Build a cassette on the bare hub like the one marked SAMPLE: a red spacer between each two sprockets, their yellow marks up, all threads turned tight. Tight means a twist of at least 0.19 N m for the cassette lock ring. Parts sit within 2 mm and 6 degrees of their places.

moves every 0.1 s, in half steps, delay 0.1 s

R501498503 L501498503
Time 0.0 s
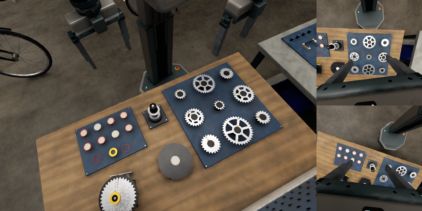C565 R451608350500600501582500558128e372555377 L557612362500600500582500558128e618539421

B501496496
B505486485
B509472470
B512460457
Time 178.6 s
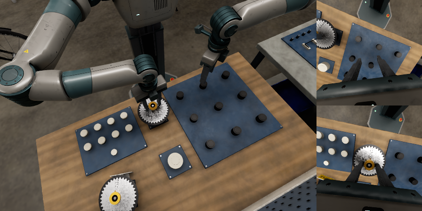C565 R483668329500600500578500563051e401587311 L544653357500600500558500582061e621574390

R499498502500374500500
R500498500498392499500e507486500
R499498502497422501460
R499498502499474502460
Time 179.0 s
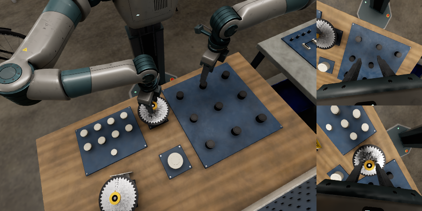C565 R483668329500600500522500597051e401585311 L544653357500600499558500582061e621574391

R501498503500524500460
R499498502500574500500
R499500502500606500500
R499500502500624500500
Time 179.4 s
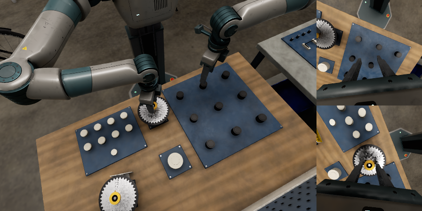C565 R483668329500600500534500594042e401585311 L544653357500600499558500582061e621574390

R499500502501630498490e499514502
R499500502499630497490
R499500502500630500490
R499500502501630498500e494514501
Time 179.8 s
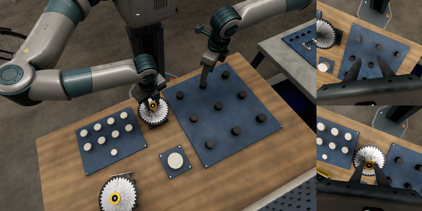C565 R483668329500600500591500542040e401588311 L544653357500600499558500582061e621574390

R499500502501632498500
R499500502501632498500
R499500502499632497500
R499500502498630499500e497512501
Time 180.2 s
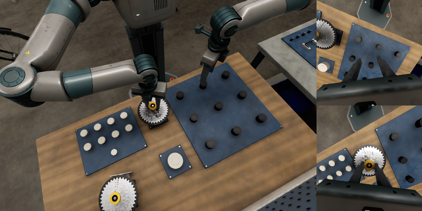C565 R483668329500600500596500472040e400589311 L544653357500600499558500582061e621574391

R499500502498630499500
R499500502498630499500
R499500502498630499500
R499500502498630499500e499514502
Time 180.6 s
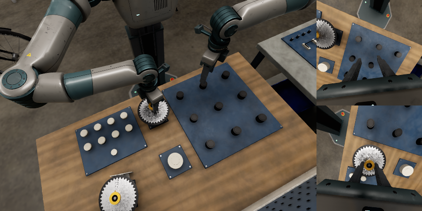C565 R483668329499600500537501407040e400593311 L544653357500600499558500582061e621574390

R499500502498630499500
R499500502498632499500
R499500502498632499500
R499500502498630499500e499514502
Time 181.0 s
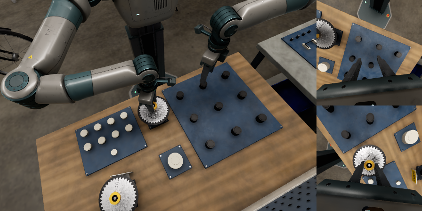C565 R483668329500600501468500405040e400594312 L544653357500600499558500582061e621574390

R500500500498630499500
R500500500500630500500
R500500500500632500500
R500500500500632500500e499516502
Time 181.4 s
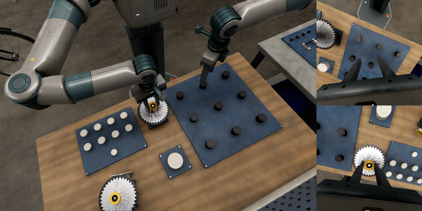C565 R483668329500600500405500468040e399598312 L544653357500600499558500582061e621574390

R499500502500630500500
R499500502500630500500
R499500502500626500500
R499500502500608500500e503514502
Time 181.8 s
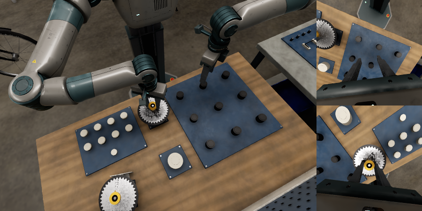C565 R483668329500600500411500546040e399601313 L544653357500600499558500582061e621574390

R499500502500582500500
R499500502500548500500
hold
hold
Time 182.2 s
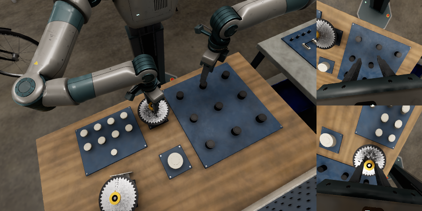C565 R483668329500600500441500580040e399602313 L544653357500600499558500582061e621574390

hold
R499500502500480500511
R499500502500456500500
R499500502500422500500
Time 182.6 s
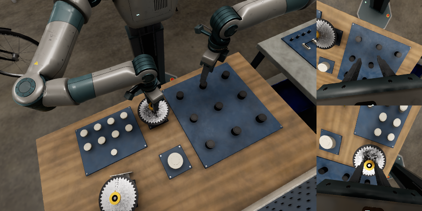C565 R483668329500600500440500580046e399602313 L544653357500600499558500582061e621574390

R499498502500398500500e502482497
R499498502499384502500
R499498502497378501500
R501498503500378500500
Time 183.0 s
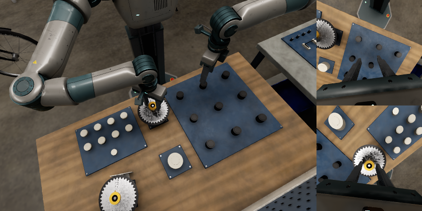C565 R482668329500600500404500527051e399599312 L544653357500600499558500582061e621574390

R499498502500376500500e501486498
R500498500500378500500
R499498502500376500500
R498498503500378500500e501484498
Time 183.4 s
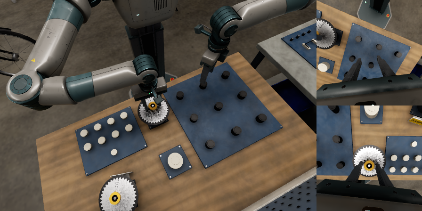C565 R483668329500600500412500453051e400597312 L544653357500600499558500582061e621574390

R501498503500378500500
R501498503500378500500
R499498502500376500500
R499498502500376500500e501484498
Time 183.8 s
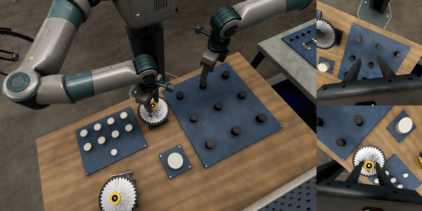C565 R483668329500600500469500405051e400594312 L544653357500600499558500582061e621574390

R499498502500376500500
R499498502500378500500
R499498502500378500500
R499498502500378500500
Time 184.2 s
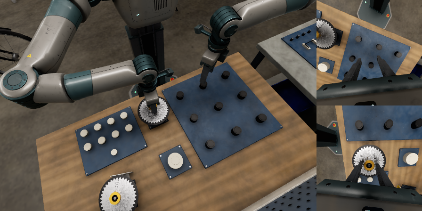C565 R483668329500600500544500410051e400592312 L544653357500600499558500582061e621574390

R501498503500376500500e504482498
R501498503499376502500
R499498502499378502500
R498500503499378502500
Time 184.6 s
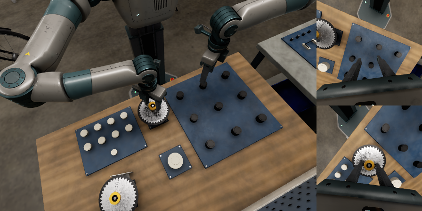C565 R483668329500600500594500466051e400589311 L544653357500600500558500582061e621574390

R499498502500382500500
R499498502500398500500
R499498502500426500460
R499498502500474500460e503494499
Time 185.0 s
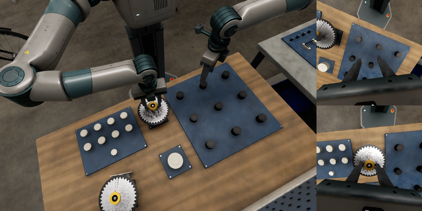C565 R483668329500600500596500527051e400588311 L544653357500600499558500582061e621574390

R499498502500520500460
R499498502500564500500
R499498502500592500500
R499498502500608500500
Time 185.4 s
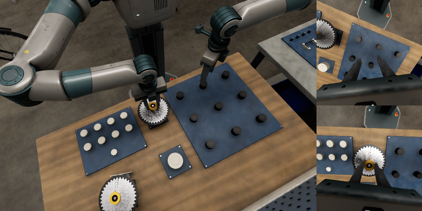C565 R483668329500600500598500519039e400588311 L544653357500600499558500582061e621574391

R499498502500612500500e500508500
R499498502500614500500
R499498502500614500500
R499498502501614498500
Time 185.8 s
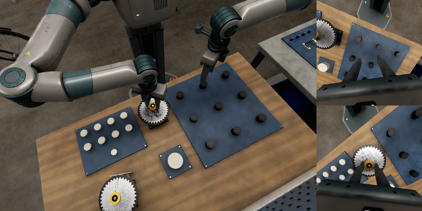C565 R483668329500600500591500459039e400590311 L544653357500600499558500582061e621574391

R499498502499612497500
R499498502498612499500e497508501
R499498502498612499500
R499498502498602499500
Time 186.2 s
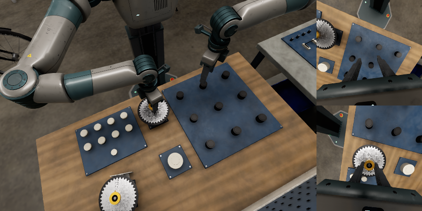C565 R482668329500600500536500407039e400592311 L544653357500600499558500582061e621574391

R499498502498592499500
R499498502498578499500
R500498500498572499500
R500498500498572499500
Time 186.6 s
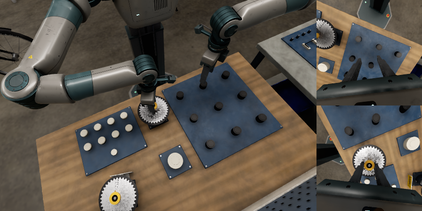C565 R482668329500600500486500401039e400594312 L544653357500600499558500582061e621574390

R500498500498576499500e502508501
R500498500498578499500
R500498500498580499500
R500498500498580499500e502508501
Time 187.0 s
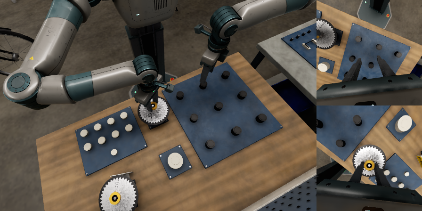C565 R482668329500600500443500418039e399596312 L544653357500600499558500582061e621574390

R500498500498580499500
R500498500498580499500
R500498500498580499500
R500498500498580499500e502506501
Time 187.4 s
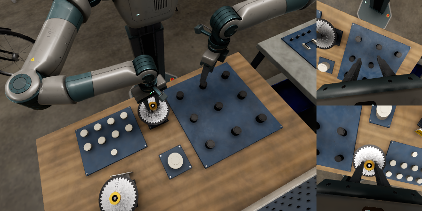C565 R483668329500600500411500455039e399597312 L544653357500600499558500582061e621574390

R500498500500580500500
R500498500500580500500
R500498500498580499500
R500498500498582499500
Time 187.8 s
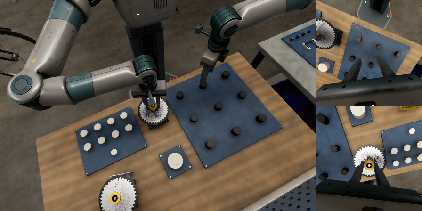C565 R483668329500600501400500502039e399599312 L544653357500600499558500582061e621574390

R499498502500490500500
hold
hold
hold
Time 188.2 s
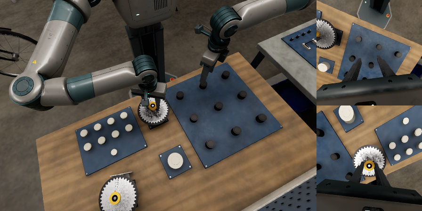C565 R483668329500600500401500515039e399600313 L544653357500600500558500582061e621574390

hold
R500498504500496500523
hold
hold
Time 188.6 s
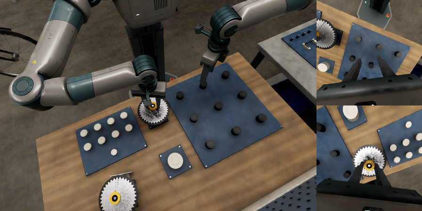C565 R483668329500600500401500511057e399600313 L544653357500600499558500582061e621574390

hold
R499498502
R499486502
R497470501
R489444502e492464497
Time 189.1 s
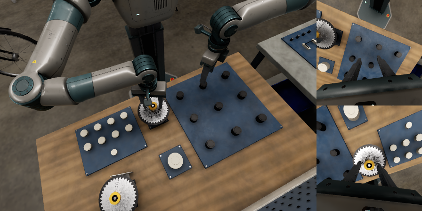C565 R483667329500600500400500510062e399599312 L544653357500600499558500582061e621574390

R473428504e478454500
R436434507e438454512
R401456510
R374474512
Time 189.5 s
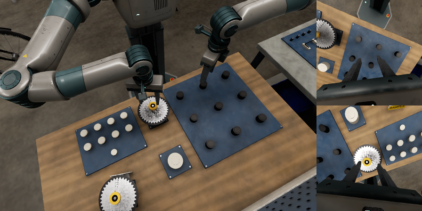C565 R478657329500600500400500509062e394593313 L544653357500600500558500582061e621574390

R365482511
R364486512
R368490513
R381490512
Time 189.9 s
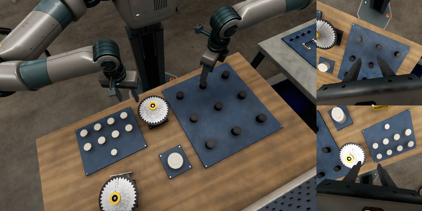C565 R455653331501600500400501510062e370590323 L544653357500600499558500582061e621574391

R398490511e405484574
R425492509e432486558
R451494506
R476496504
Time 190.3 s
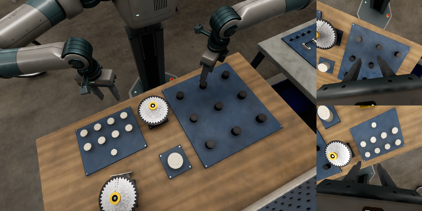C565 R436652332501600500400501510062e351588337 L544653357500600500558500582061e621574391

hold
hold
hold
hold
